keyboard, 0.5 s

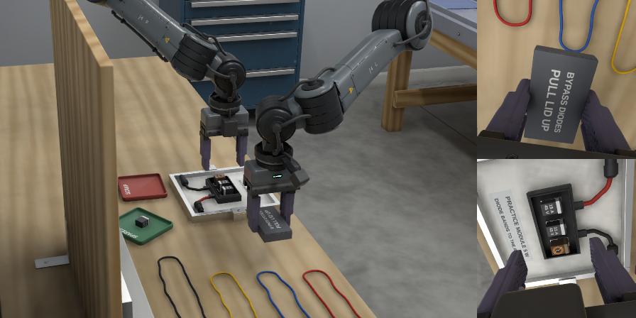R -7 739 1526, 0 100 0, -95 0 -32, 70. L 84 725 1246, 0 100 0, -95 0 -32, 53. Base. Camera 818, 2 43 90, 100 -4 0

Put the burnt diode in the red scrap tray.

R> a5 f30 w10 x34 L> x10
